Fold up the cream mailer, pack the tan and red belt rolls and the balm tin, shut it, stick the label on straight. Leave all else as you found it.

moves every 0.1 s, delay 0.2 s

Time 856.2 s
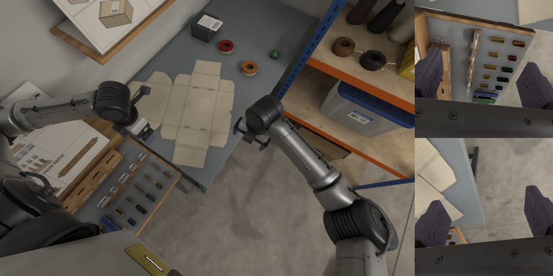C569 R531655304500600500582500443094e576614236 L438643306500600500582500443094e358603292 E534569

hold
B500500506
B500500520
B500500539
B500500553
B500500557
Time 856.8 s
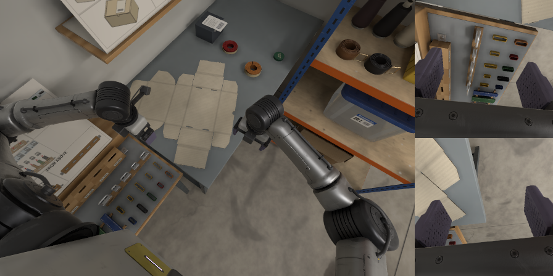C569 R532655304500600500582500443094e577614234 L439643306500600500582500443094e359603293 E534569

B500500552
B500500539
B500500520
hold
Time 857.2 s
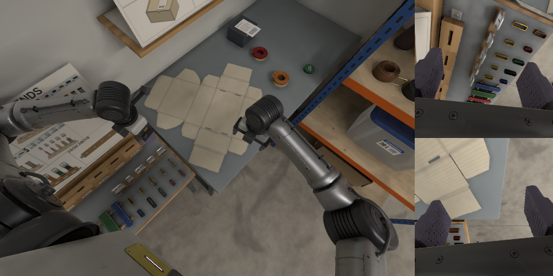C569 R531655304500600500582500443094e577614234 L438643306500600500582500443094e360603294 E534569

hold
hold
hold
R500505485502489494460
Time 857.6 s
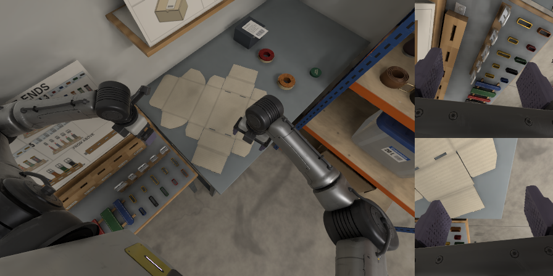C569 R531655304500600500582500443094e576614236 L438643306500600500582500443094e358603292 E534569

R501510470504478489460
R501513461504473487460
R500513462504472486460
R500512464504472486460
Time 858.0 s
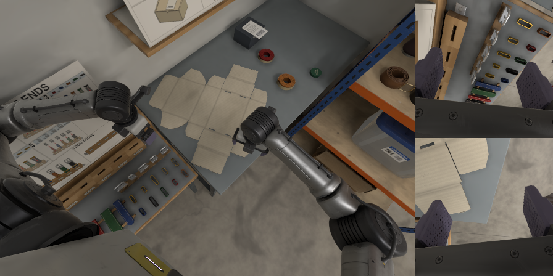C569 R532658296510599505591493460087e579615233 L438643306500600500582500443094e358603292 E534569

R500511467504475487460
R500507479502484492460
R500503492500494497460
R500500500500500500460
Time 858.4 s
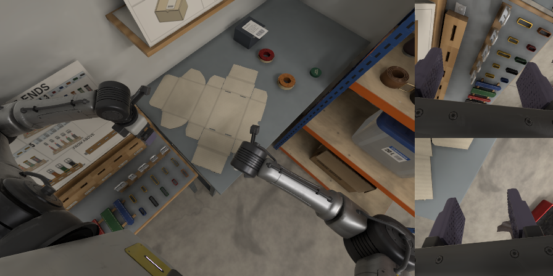C569 R531662281525595517597476495051e586615226 L438643306500600500582500443094e358603292 E534569

R500500501500501501462
hold
hold
hold
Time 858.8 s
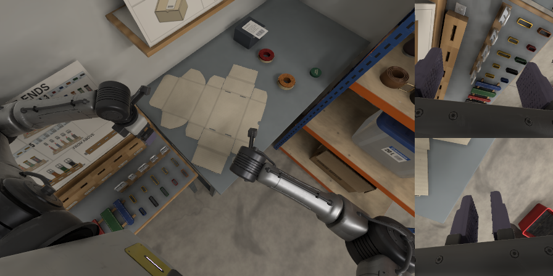C569 R531663281525595517597475497015e586615226 L438643306500600500582500443094e358603292 E534569

hold
hold
L500499500
R500501500e500495502 L500497500
Re499493501 L500494500e500494500
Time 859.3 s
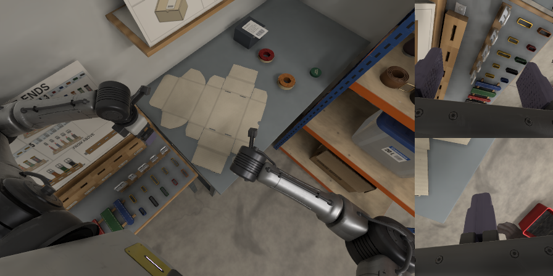C569 R531663281525595517597475497000e586615225 L438643306500600500582500443094e358603292 E534569

Re498493499 L500491500e500491500
Re497494498 L500489500e500488500
Re497492498 L500486500e500486500
Re496490498 L500484500e500483500
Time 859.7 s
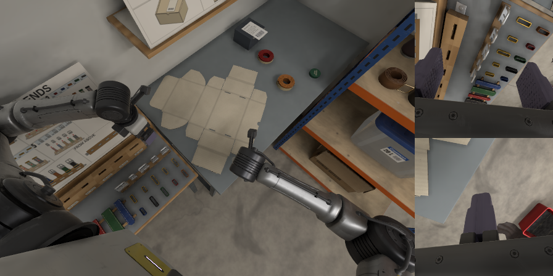C569 R531666281525595517597475497000e586615225 L438643306500600500582500443094e358603292 E534569

Re496489497 L500482500e500481499
Re495488497 L500480500e500480499
Re495488497 L500479500e500479500
Re495488497 L500478500e500479500
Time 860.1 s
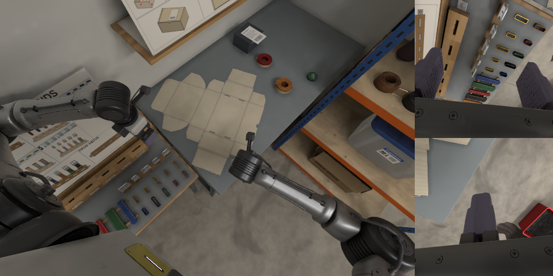C569 R531672281525595517597475497000e585618225 L438643306500600500582500443094e358603292 E534569

Re494488497 L500478500e500478500
Re494487498 L500479500e500478500
Re494487498 L500480500e500479500
Re494487498 L500480500e500480500
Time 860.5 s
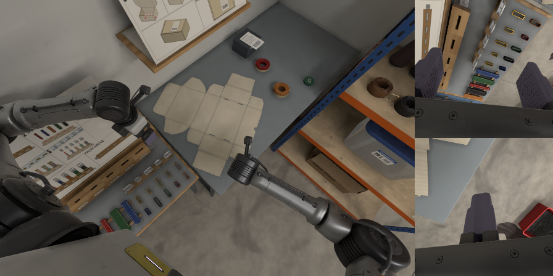C569 R531681281525595517597475497000e583621223 L438643306500600500582500443094e358603292 E534569

Re494488498 L500482500e500481500
Re495490499 L500484500e500484500
Re496492499 L500487500e500487500
R500499499e496493499 L500489500e500489500
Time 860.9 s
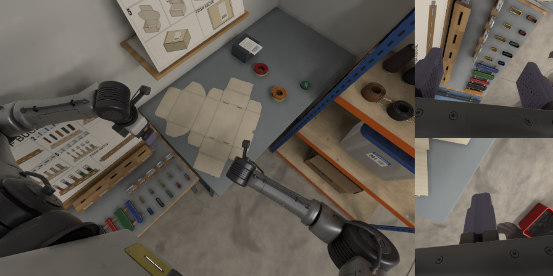C569 R531690281525595517597475497000e580624222 L438643306500600500582500443094e358603292 E534569

Re497495499 L500492500e500492500
L500495500
hold
hold
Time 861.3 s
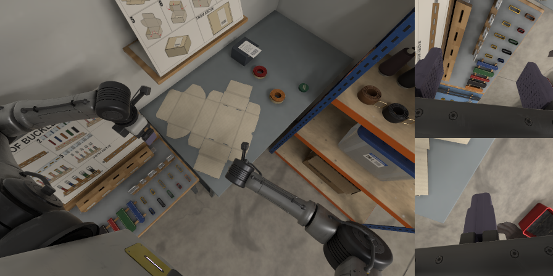C569 R531694281525595517597475497000e579626222 L438643306500600500582500443094e358603292 E534569

hold
hold
B502499504
B506499511
B510498519
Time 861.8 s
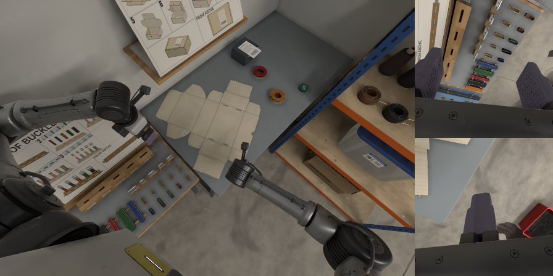C569 R531694281525595517597475497000e579626222 L438643306500600500582500443094e358603292 E534569

B513497526
B517496533
B521495540
B524493546
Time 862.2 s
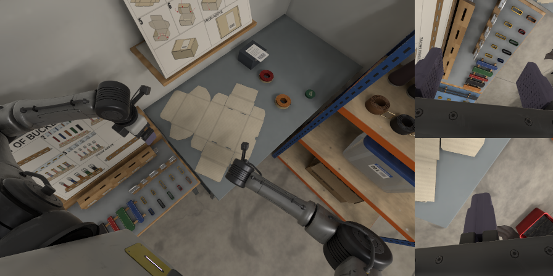C570 R531694280525595517597475497000e579626222 L438643306500600500582500443094e358603292 E534569

B528490552
R500500500 B531488558
B535486563
B538483568
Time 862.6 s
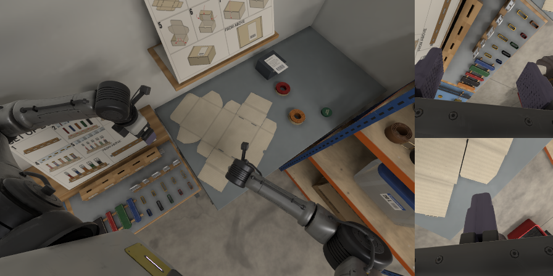C570 R531695280525595517597475497000e578626219 L438643306500600500582500443094e359603294 E534569

B540479573
B542475577
B543471580
B544467582
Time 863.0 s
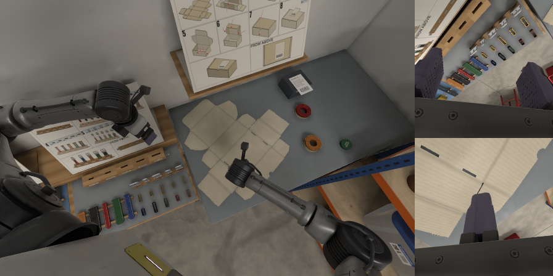C569 R531694281525595517597475497000e577626218 L438643306500600500582500443094e358603294 E534569

B543463584
B542459586
B540457587
B538454587
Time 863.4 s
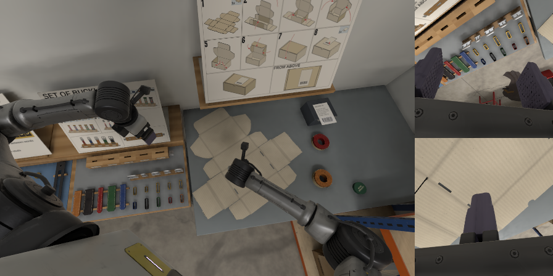C569 R531694281525595517597475497000e579626222 L438643306500600500582500443094e358603292 E534569

B534452587
B530450586
B526450584
B522450582
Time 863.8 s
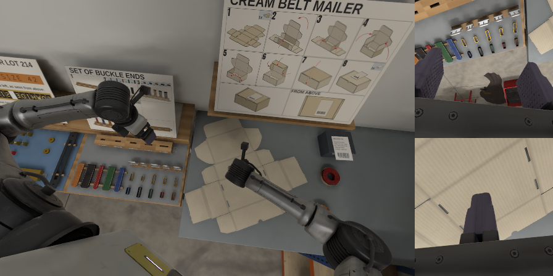C569 R531694281525595517597475497000e577626219 L439643306500600500582500443094e358603296 E534569

B518452579
B515454576
B511457572
B507460567
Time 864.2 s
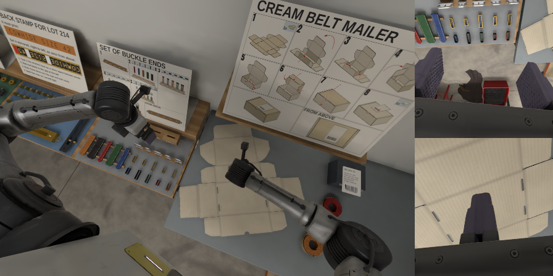C570 R531695281525595517597475497000e579626222 L438643306500600500582500443094e358603292 E534569

B505464563
B503467558
B501471552
B500475545
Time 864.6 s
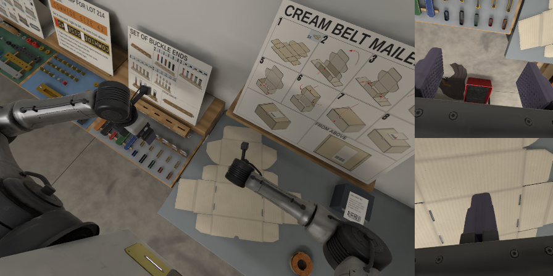C569 R531694281525595517597475497000e579626222 L439643306500600500582500443094e358603292 E534569

B500479538
B499483532
B498487525
B499491518
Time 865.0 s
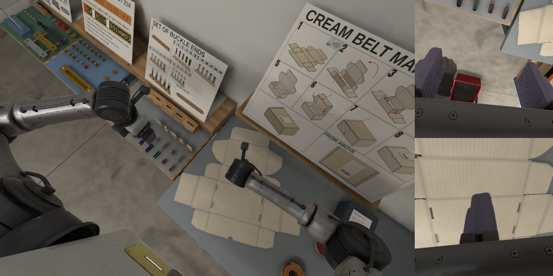C569 R531694281525595517597475497000e579626222 L439643306500600500582500443094e358603292 E534569

B500495511
hold
hold
hold
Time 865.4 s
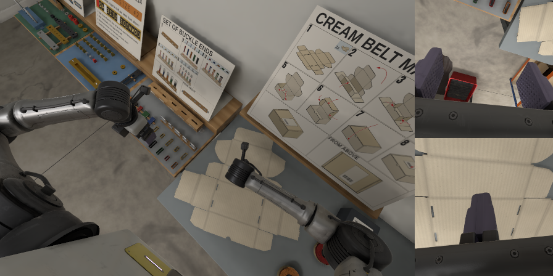C569 R532694281525595517597475497000e579626222 L439643306500600500582500443094e358603292 E534569

hold
R500499491502490495500 L517515503500498500500
R499498481503480490500 L535529506500496500500
R500497476504476488500 L547536506500496499500e545550510
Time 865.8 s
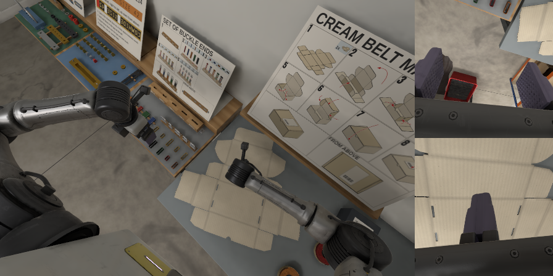C569 R531694281525595518597475498000e579626222 L439643306500600500582500443094e358603292 E534569

R499497477504476488500 L545536507500496499500e544540509
R496498478504476488500 L542535509500496500500
R497499477504475488500 L543536508500496499500
R498501476504475488500e506493499 L544536507500496499500
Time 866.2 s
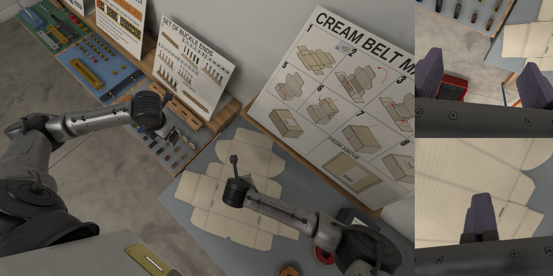C569 R530693271532589533586458528000e583624220 L457658309500600499586499448094e375622295 E534569

R497505475504476488500e504495500 L543536507500496499500
R496510473504476488500e502502494 L543535508500495499500
R496517470503476488500e502514481 L543536508500495499500
R496527468503478489500e500525466 L542536507500496499500
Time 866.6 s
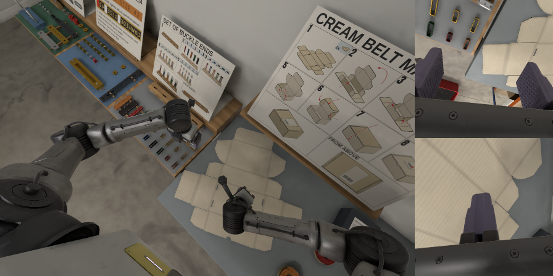C569 R529694261532580550562442553000e585622219 L475673312501600499588498453094e394636295 E534569

R495535467503481491500e497531456 L542537507500496499500
R495540467503483492500e493532451 L540539507501496499500
R496539470503485493500e491528453 L539541507501495499500
R498525481502491495500e494517470 L536543506500495499500e543511488
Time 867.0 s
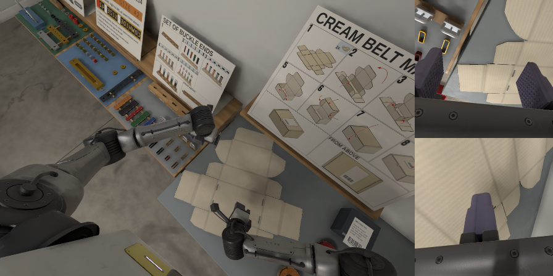C569 R527706248526573563534432565000e585631207 L494688315502600499591497459094e412644293 E534569

R500510493e497506488 L535544507500496499500e544509487
L533545507500496499500
L530542507500496499500
L518528503
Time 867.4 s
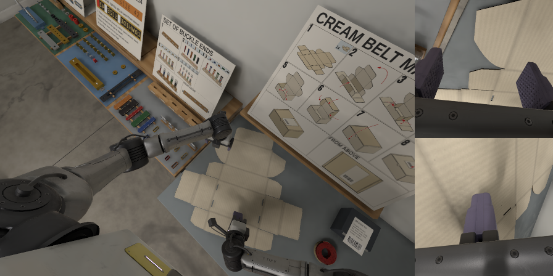C569 R526715241523570567523429567000e582639194 L509707317503600499593497464094e430648289 E534569

hold
L498502501501500500500
hold
hold
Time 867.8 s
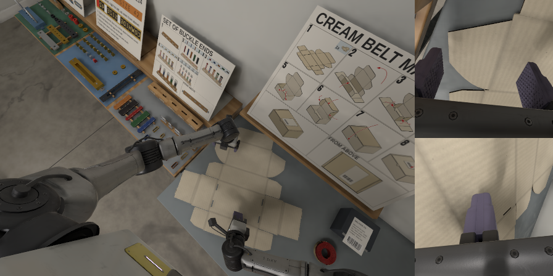C569 R526715241523570567523429567000e582639194 L516716318503600499594496467094e443648286 E534569

E498500
E482500
E452500
E417500
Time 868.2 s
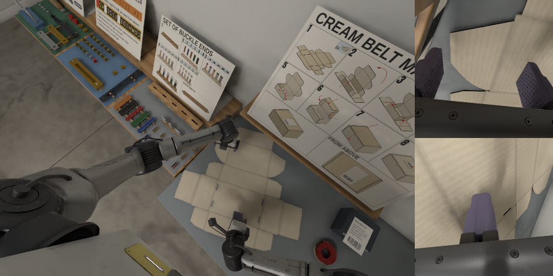C569 R526715241523570567523429567000e582639194 L515716319503600499594497467094e442648286 E534569

E389500
E377500
E383500
E408500
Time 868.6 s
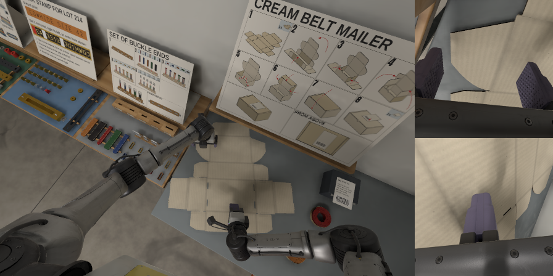C569 R520715253495570571495429570000e590639233 L479716320503600501600497508094e425648261 E511569

E443500
hold
hold
hold
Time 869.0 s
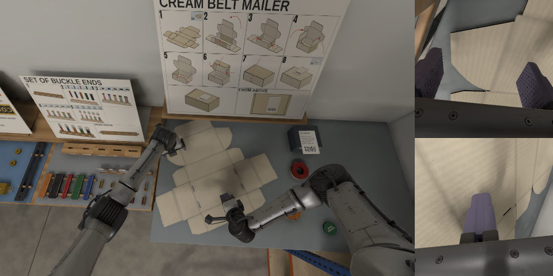C569 R512715260474570566474429565000e585639262 L453716312503600501593497537094e419648239 E493569

hold
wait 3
R499500500e509504490
Re516508480
Re519509475
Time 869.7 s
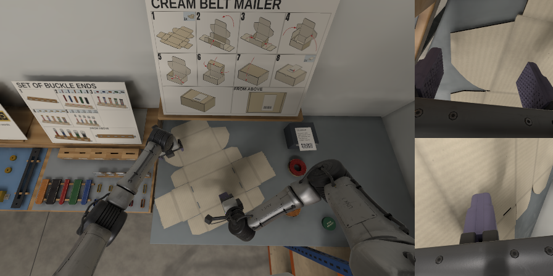C569 R511715261472570565472429565000e584639264 L451716311503600502592497539094e419648237 E492569

Re517509475
Re515508475
Re511506482
hold
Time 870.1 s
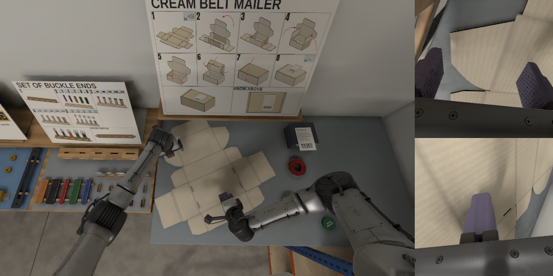C569 R511715261472571565472429565000e590642254 L451716311503600502592497539094e419648237 E492569

hold
hold
R501500500
hold
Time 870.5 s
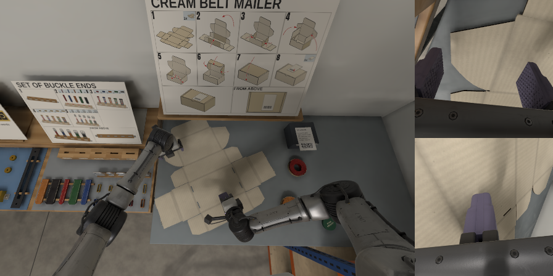C569 R511715261472571565472429565000e593644250 L451716311503600502592497539094e418648237 E492569

R500504501 L500504500
R499511502500499500500 L500511500500499500500
R499515502 L500516500
R499515502 L500516500500499500496
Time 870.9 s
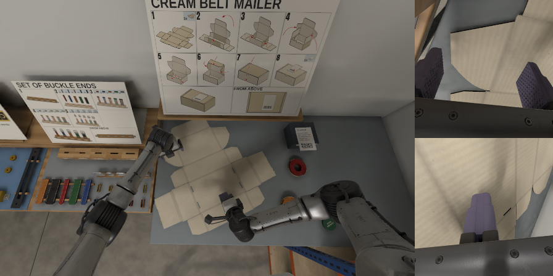C569 R511716261472570565472429565000e592644249 L451717311503600502592497539094e419649238 E492569

R499512501499500500500 L500513500
R499509501 L500510500500500500491
R500508500 L500506500
L500506500500500499490
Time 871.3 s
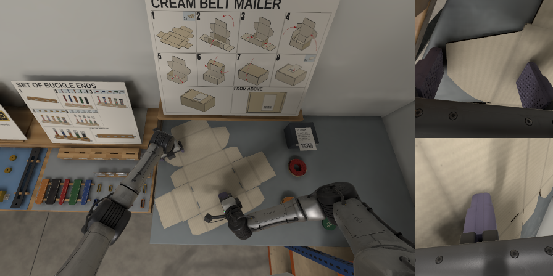C569 R511721262472570565472429565000e591645249 L451723311503600501591497540094e422649238 E492569

hold
L502506500501500499495
L502505501500500502500
L502503501497501507494
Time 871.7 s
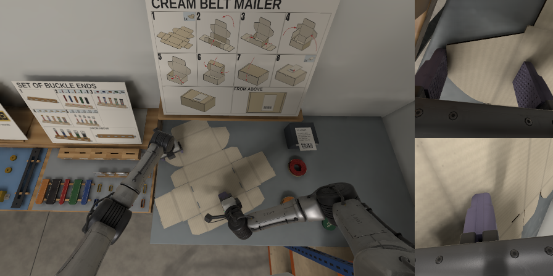C569 R511722262471570565472429564000e591645248 L451723311503600501591497541084e422649239 E492569

L502501500495500511500
L501500499494500514500
L502500499493500515500
L502501499492500517490
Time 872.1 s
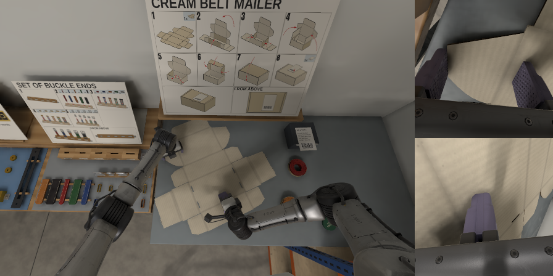C569 R511721262472570565472429564000e591645248 L451722311496600498591505540083e424648241 E492569

L502501498492500518500
L502502498492500518500
L501502498492500516500
L500504498494500513488
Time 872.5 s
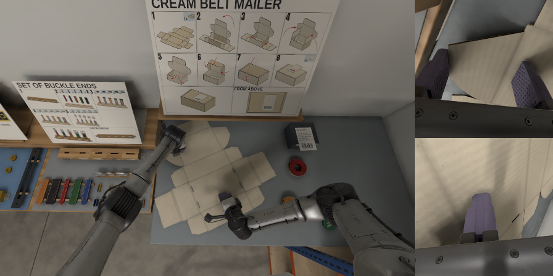C569 R511722262472570565472429564000e591646248 L451720311475596489588527539080e431645248 E492569

L497505496498500504500
L493505494504500491500
L489504493508500481488
L490501492510500477500e454514467
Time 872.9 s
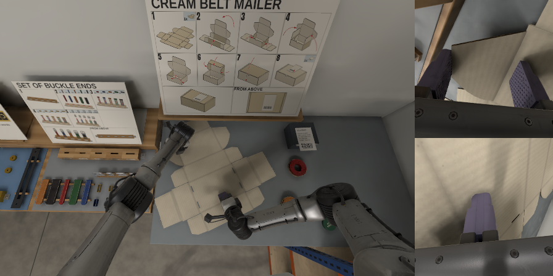C569 R510722262472570565472429565000e591646248 L451718311461591483583542537073e437642252 E492569

L491500495512500475494e458511466
L491501496513500474500
L492502496512500473495
L494501497512500473500
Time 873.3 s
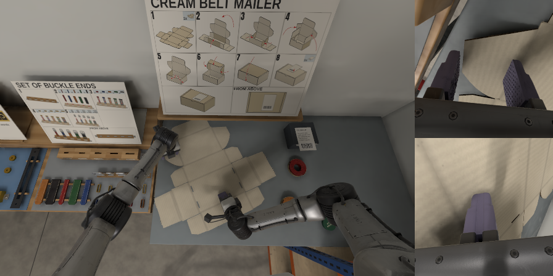C569 R510721262472570565472429565000e591645248 L447719309497600498592504540055e417649236 E492569

L495500498513500473495
L496500498513500473500
L497500499512500473496
L501497501512500473500
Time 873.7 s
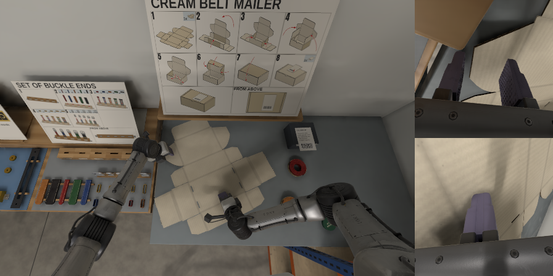C569 R510721262472570565472429565000e590645248 L445719308535592516585462537045e409651224 E492569

L504493501512500473495
L504491500510502473500
L504490500508504475496
L508492500505506480500
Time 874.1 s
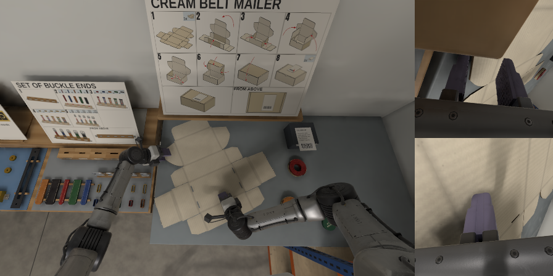C569 R510721262472570565472429565000e590645248 L446717308567568529562427528036e410653220 E492569

L511496500502508485484
L514501502499508491500
L512503502499507496477
L506500499503504501500
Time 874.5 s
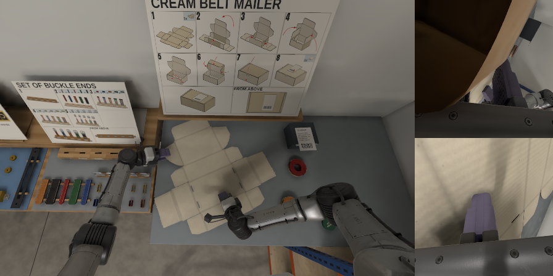C569 R510721262472570565472429564000e591645248 L448715308584547526544412519023e413653225 E492569

L500496496507501504500
L498495494509500504500
L498495494508499503500
R500507500 L498498496504500502500
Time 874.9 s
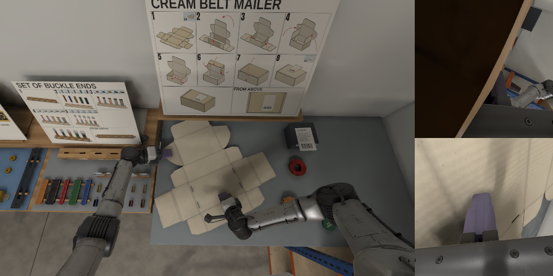C569 R510721262471570565472429564000e591645248 L451714308586546523545411510002e414653225 E492569

L498500497
hold
hold
L501488494511501502500
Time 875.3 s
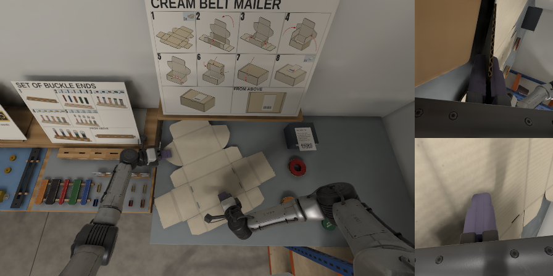C569 R510721262471570565472429564000e591645248 L451713307585546526547412505002e414653223 E492569

L504475489523501504500
L506470485529502504500
L507471483529503504500
L508472481529504504500
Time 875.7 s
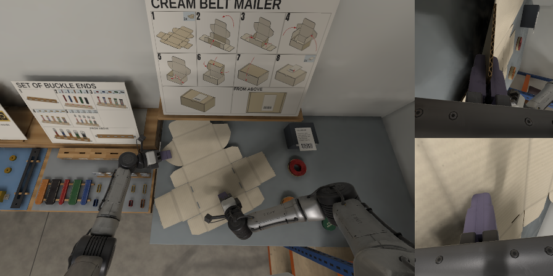C569 R510721262471570565472429564000e591645248 L452707305583543535551415485002e412655215 E492569

L509472479529505504500
L511474475529506504500
L512476472529507505500
L514479468528508505500
